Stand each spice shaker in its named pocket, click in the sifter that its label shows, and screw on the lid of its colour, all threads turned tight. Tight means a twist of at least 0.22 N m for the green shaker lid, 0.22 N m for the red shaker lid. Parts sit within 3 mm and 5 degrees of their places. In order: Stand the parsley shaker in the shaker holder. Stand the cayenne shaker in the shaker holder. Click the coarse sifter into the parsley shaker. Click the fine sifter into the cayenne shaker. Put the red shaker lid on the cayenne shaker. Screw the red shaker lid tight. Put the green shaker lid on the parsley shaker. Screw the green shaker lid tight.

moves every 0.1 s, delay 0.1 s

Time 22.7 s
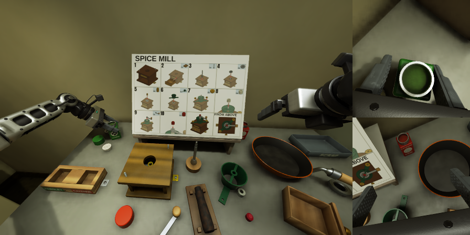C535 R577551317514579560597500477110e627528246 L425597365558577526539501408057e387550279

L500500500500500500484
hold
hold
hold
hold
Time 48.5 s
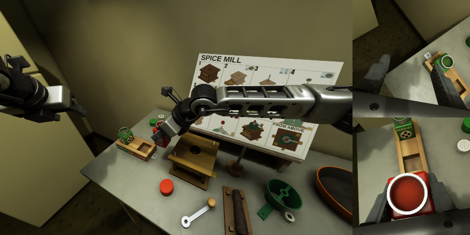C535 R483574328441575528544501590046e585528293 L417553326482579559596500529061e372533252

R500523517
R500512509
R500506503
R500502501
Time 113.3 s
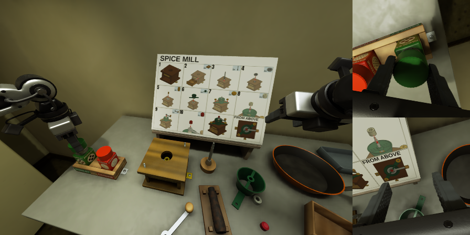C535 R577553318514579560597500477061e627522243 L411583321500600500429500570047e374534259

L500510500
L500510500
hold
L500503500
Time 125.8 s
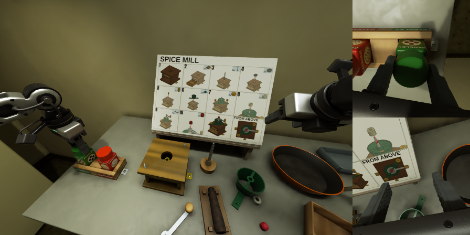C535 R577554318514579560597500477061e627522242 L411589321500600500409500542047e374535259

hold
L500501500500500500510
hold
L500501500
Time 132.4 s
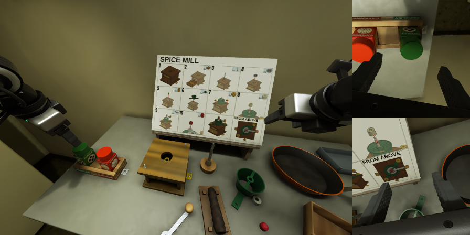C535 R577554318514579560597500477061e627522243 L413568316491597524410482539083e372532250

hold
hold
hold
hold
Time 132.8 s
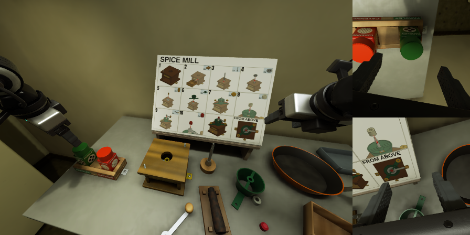C535 R577554318514579560597500477061e627522243 L413568316491597523410482539083e372532251

hold
hold
hold
hold
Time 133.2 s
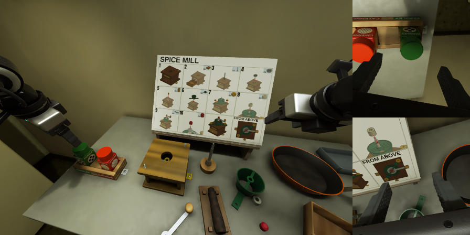C535 R577554318514579560597500477061e627522243 L413568316491597523410482539083e372532251

done
